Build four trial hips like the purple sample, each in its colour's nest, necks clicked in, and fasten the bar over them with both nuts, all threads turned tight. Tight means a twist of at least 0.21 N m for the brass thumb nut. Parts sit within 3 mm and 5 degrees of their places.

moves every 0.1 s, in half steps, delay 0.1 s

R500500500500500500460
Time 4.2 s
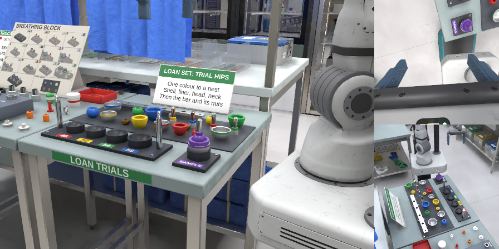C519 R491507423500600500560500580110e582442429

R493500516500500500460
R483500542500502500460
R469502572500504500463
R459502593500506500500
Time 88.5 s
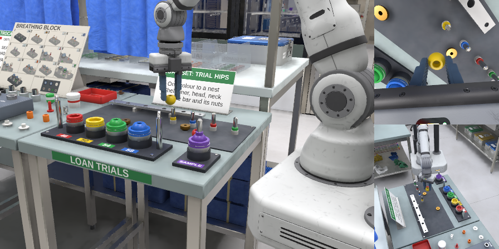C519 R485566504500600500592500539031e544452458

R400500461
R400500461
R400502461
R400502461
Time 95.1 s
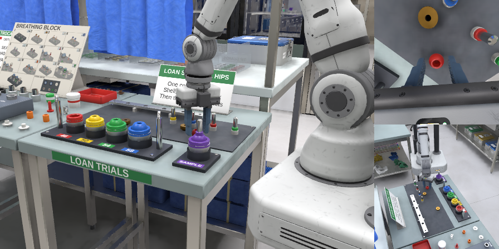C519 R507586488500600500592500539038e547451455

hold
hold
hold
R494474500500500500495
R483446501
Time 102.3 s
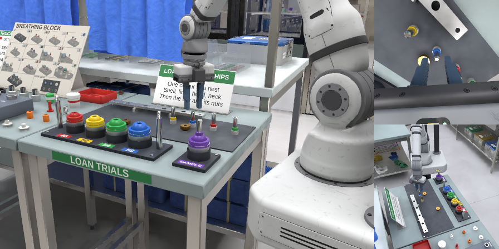C519 R504575512500600500592500539028e549452462

R500526500
R501526499
R501524499
R500522500
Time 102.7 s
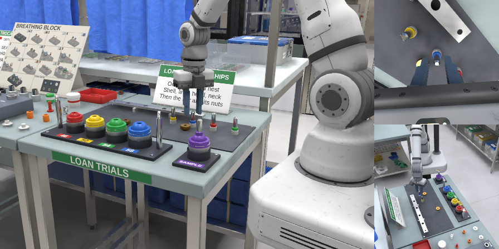C519 R504580512500600500592500539028e547454465

R500516500
R500510500
hold
R500502500
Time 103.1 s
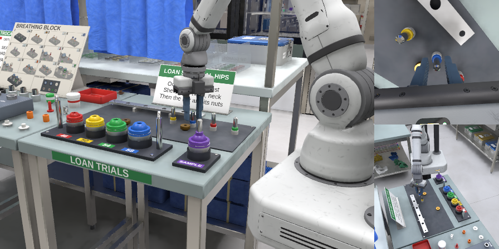C519 R504583512500600500592500539028e545455467

R500500500500500500478
hold
hold
hold
hold
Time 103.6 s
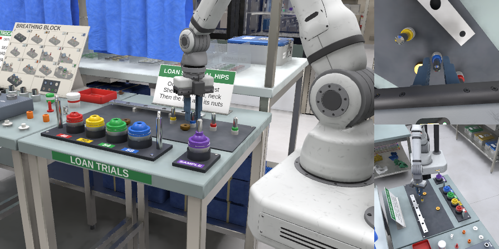C519 R504583512500600500592500539018e545456467

hold
hold
hold
R501480499
R498458496
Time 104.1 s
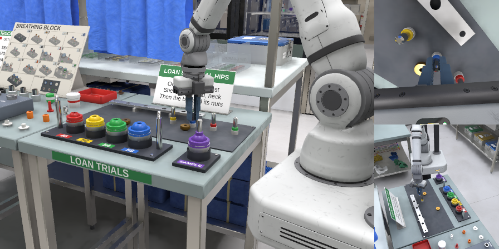C519 R504583512500600500592500539011e545456467

R487436485
R472426468
R454434446
R442452430
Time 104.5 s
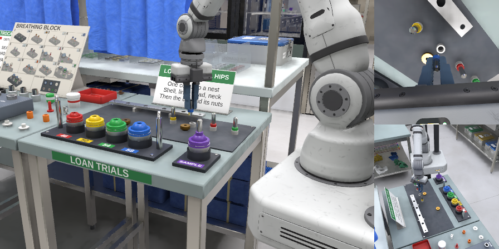C519 R501572509500600500592500539011e549451460

R433474419
R431488416
R429496415
R429500415
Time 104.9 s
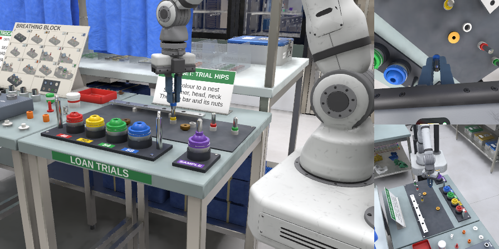C519 R488565493500600501592499539011e548449451

R432500420
R439502427
R454502444
R467502462
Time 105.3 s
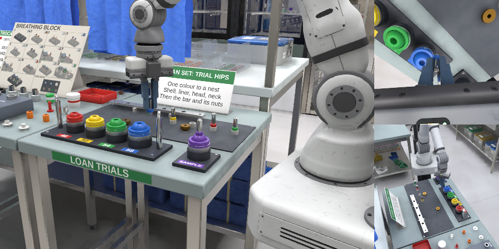C519 R475565477501600500592499539011e541451446

R482504478
R491506489
hold
hold
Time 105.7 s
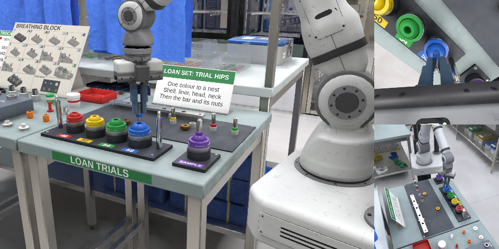C519 R470566471500600500592500539011e539452444

hold
R500506500
R500514500
R501516499
R501516499
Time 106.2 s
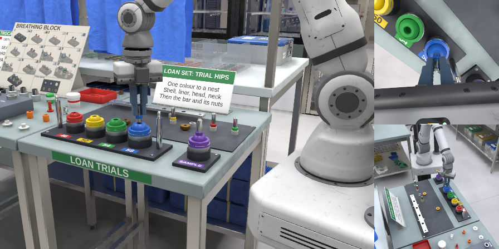C519 R470567471500600500592500539011e538452445

R500514500
R500514500
R501514501
R503518500
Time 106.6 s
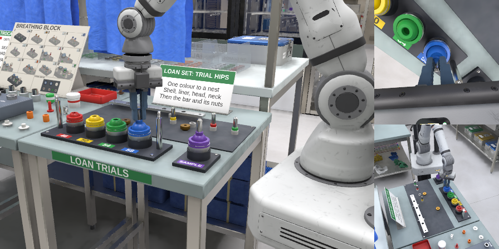C519 R470570471500600500592500539011e536453445

R500522500
R500524500
hold
hold
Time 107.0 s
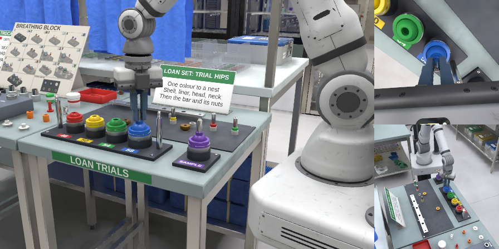C519 R470570471500600500592500539011e536453446

R501512499
R501502499500500500513
R501500499
hold
R500498500
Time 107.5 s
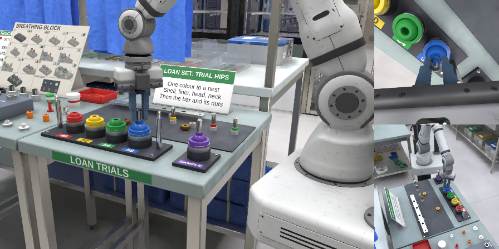C519 R470570471500600500592500539022e536453445

hold
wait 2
R500474500500500500504
R501446501
R514420505
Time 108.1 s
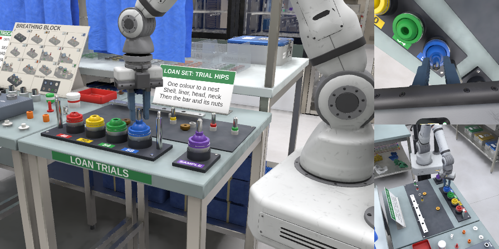C519 R470569471500600500592500539026e537452445

R530414512
R558434526
R583464537
R598488542
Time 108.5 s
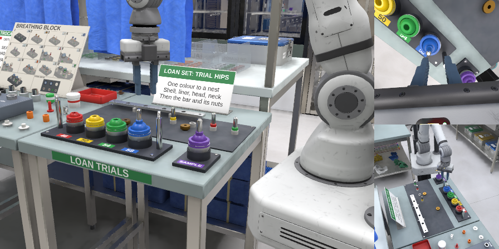C519 R476553473499600500592500539028e549447442

R602496543
R603500542
R603502542
R602502543
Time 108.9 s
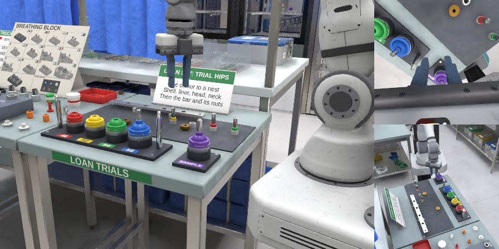C519 R497551482499600500592501539028e563444439

R602500543
R603500544
R602504543
R592528539
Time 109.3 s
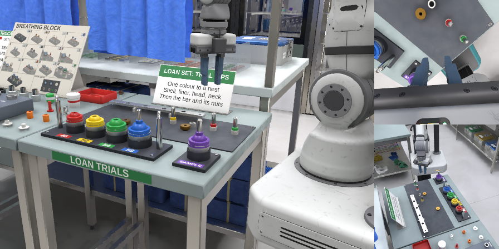C519 R518552491499600500592501539028e572442435

R576556533500500497500
R547578522
R520586511
R506574503
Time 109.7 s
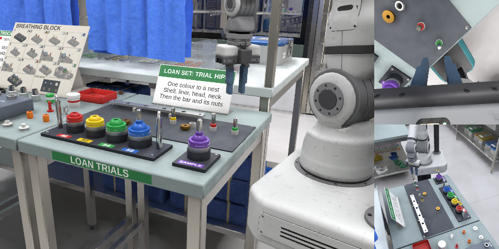C519 R533561497499600499592501539028e572443439

R503552500
R501532499
R500518500
R499508501
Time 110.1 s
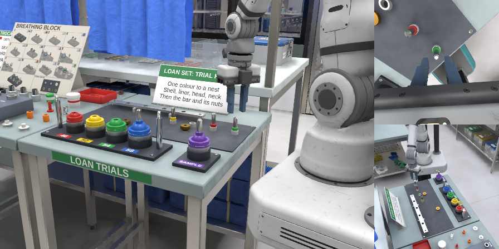C519 R534573497500600500592500539028e567444447

hold
hold
R500512500
R501524499
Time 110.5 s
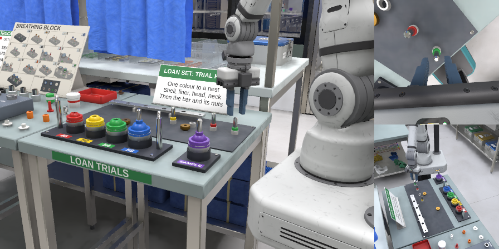C519 R534574498500600500592500539028e566445448

R501530499
R501528499
R500526500
R500522500
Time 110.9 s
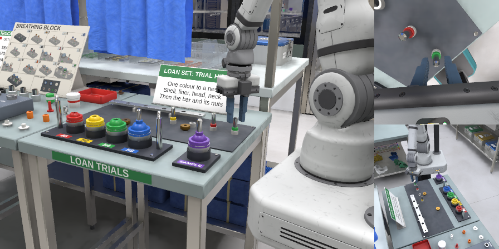C519 R534580497500600500592500539028e564446452

R500516500
R500510500
R500506500
hold
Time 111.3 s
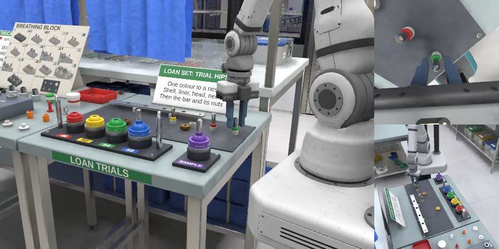C519 R534584497500600500592500539028e561447455

hold
R500498500500500500479
hold
hold
hold
